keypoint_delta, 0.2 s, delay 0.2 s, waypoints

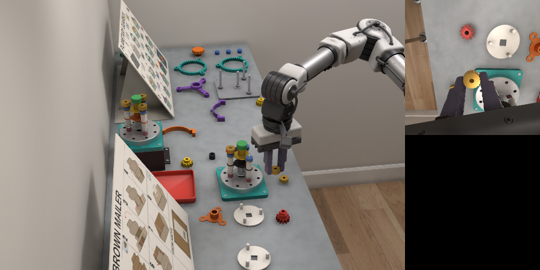R 157 821 1092, 0 100 1, -94 0 -34, 23. Base. Camera 1740, -1 55 83, 100 3 0

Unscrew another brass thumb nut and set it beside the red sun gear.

R501584500492500496508500501 B500500500
